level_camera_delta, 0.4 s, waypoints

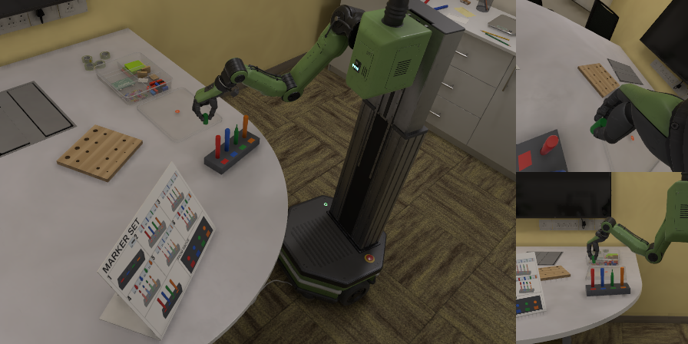R -106 1063 1352, 0 100 0, -100 0 -2, 11, tips 15 32 125, 25 57 126, 7 59 125, -10 43 56. Base. Camera 1247, 6 70 71, 100 -8 0

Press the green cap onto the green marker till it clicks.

R500500500500500500489t502515495i498492497m500492496r500500500 B407498522
